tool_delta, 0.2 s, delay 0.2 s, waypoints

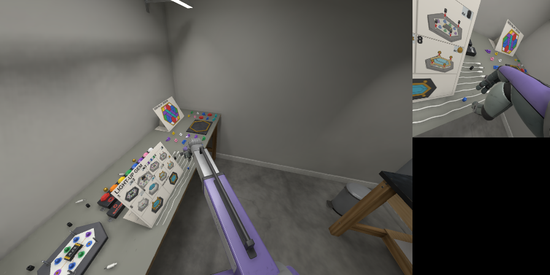R -134 697 732, -1 100 0, -50 0 87, 28, tips 15 26 122, 24 69 123, 6 69 123, -9 32 78, -18 32 70. Base. Camera 1703, 0 57 82, 100 0 0

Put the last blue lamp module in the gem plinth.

R494531586500500499500t500500500i500499500r500500500l500500500 B500500500
